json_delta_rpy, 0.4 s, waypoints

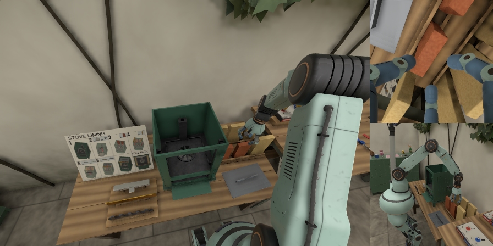R 436 -237 209, -1 5 -100, 100 2 -1, 46, tips 0 -31 147, 27 16 147, -27 16 147. Base. Head -10 49. Camera 49 196 875, 64 -12 -76, -18 -98 0

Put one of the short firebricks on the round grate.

{"arm": {"position": {"x": -0.5, "y": -0.1, "z": -28.0}, "rotation": {"roll": -0.1, "pitch": -0.2, "yaw": -0.6}, "thumb": {"thumb_x": 0.0, "thumb_y": -0.3, "thumb_z": -0.1}, "index": {"index_x": -0.5, "index_y": -0.4, "index_z": -0.1}, "middle": {"middle_x": -0.8, "middle_y": 0.3, "middle_z": -0.3}}, "base": {"forward": 0.1, "left": 0.3, "turn_left": 0.0}, "head": {"pan": -0.1, "tilt": -0.1}}
